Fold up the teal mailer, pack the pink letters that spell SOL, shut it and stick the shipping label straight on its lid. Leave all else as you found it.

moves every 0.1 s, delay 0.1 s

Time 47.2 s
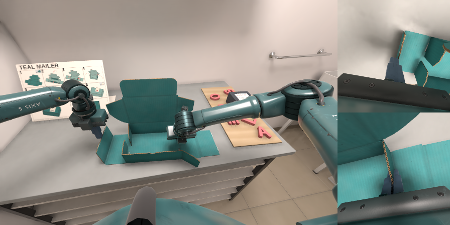C541 R511621347496591542600500508002e583543317 L428604338500600501600500507000e385538278 E491541

L463515494500499493500
L466523496501499489500
L477526499501500486500
L490525500501500484500
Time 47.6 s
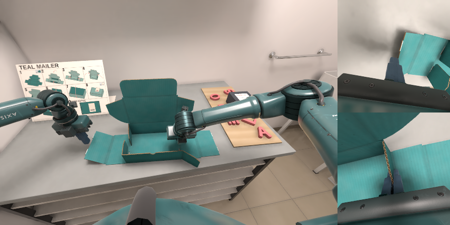C541 R512621346496591542600500508002e583543317 L413613335516599501598484508000e378542267 E491541

L505522500501500483500
L516517501502500483500
L524506503502500487500
L527494503501500491500
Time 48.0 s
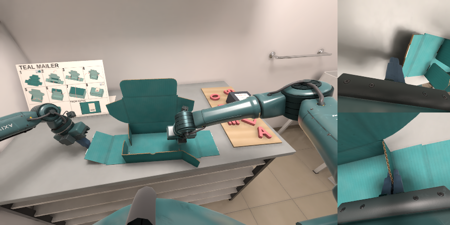C541 R512621346496591542600500508002e583543317 L417620336537593503593463507000e377547265 E491541

L528484503500500495500
L527481502499500498510
L524477502
L523474503499500500527
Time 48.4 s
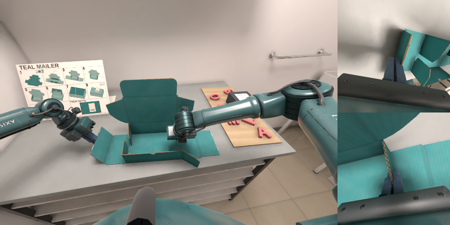C541 R512621346496591542600500508002e584543317 L428610337543590504590457507009e378546266 E491541

L524475503500501501500e505486511
L525477503500500502526e506488511
L528482503500500502500e508491513
L529488504500500502514
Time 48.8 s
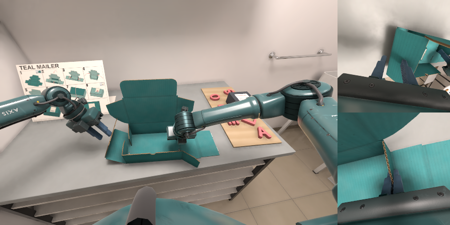C541 R511622346496591542600500508002e583544317 L437601337541591504591459507041e379543269 E491541

R499506499 L526494503499500503500
R499504500 L520498503499500503500
R500502500500500500500 L517501502500500503500
R500500501 L518502502500500503500
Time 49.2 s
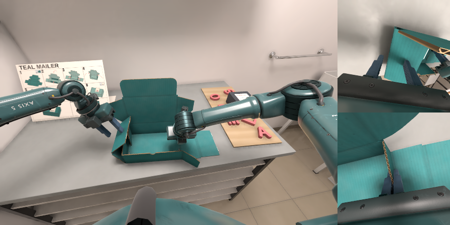C541 R511621346496591542600500508002e583543317 L448598338537593503593463507050e384540275 E491541

L524506503501500504500
L527511503502499506497
L522516503506498508500
L514519504509498509500
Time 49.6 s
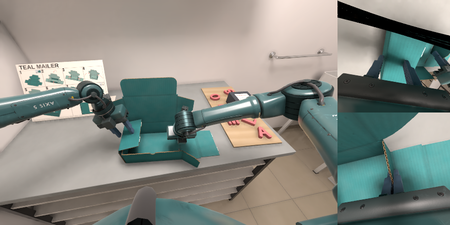C541 R512621346496591541600500508002e583543317 L459603339527596508596472507047e391540283 E491541

L506520503511497511500
R499500501 L502520503511497513478
L499518503510499511500
L498516503509500509500
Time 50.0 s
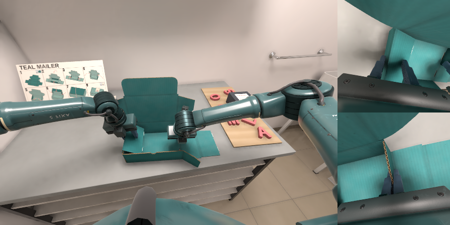C541 R512621347498591541600500506002e583543317 L460609341509597524599489508031e395539286 E491541

L497516503509500508500
L495518504508499507490
L491520503508499505500
L490521503508500503492
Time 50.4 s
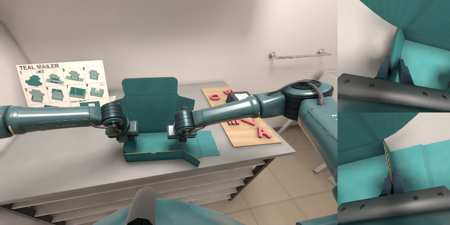C541 R512621347497591541600500506002e583543317 L458613342499593536600498508021e396539288 E491541

L492516502504500501497
hold
hold
R500500500 L497503499500500501491
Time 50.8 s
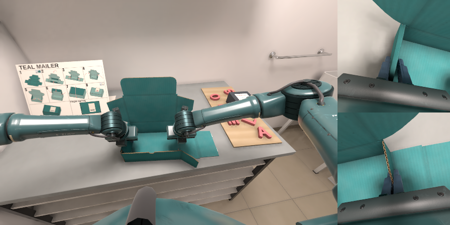C541 R511621346496591541600500508002e583543317 L456617343498591541600499508018e395542286 E491541

hold
hold
hold
L500502500
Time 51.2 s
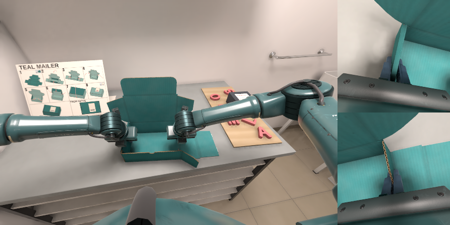C541 R512621346497591541600500508002e583543317 L456617342498591541600499507012e395542286 E491541

L500502500499499501495
hold
hold
hold
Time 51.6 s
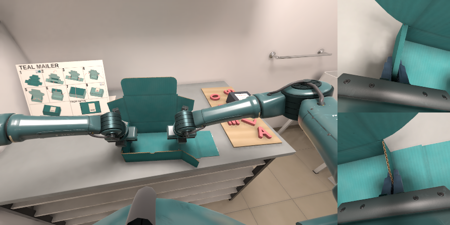C541 R512621347497591541600500507002e583543317 L456617342498591541600499507010e395542286 E491541

L499506500
L499511500
L499516500e503505502
L498521500e505507503
